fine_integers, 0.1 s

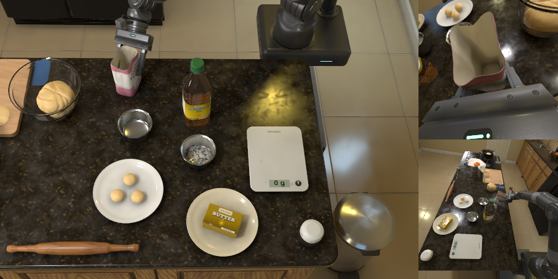R 356 -586 988, 77 -22 -60, -28 -96 0, 61. Camera 1320 -388 2213, -50 4 -86, 2 100 3
35580,-58582,98776,26748,-3805,13412,6096

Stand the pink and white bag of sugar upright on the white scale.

35585,-58590,99448,26768,-3818,13416,5756
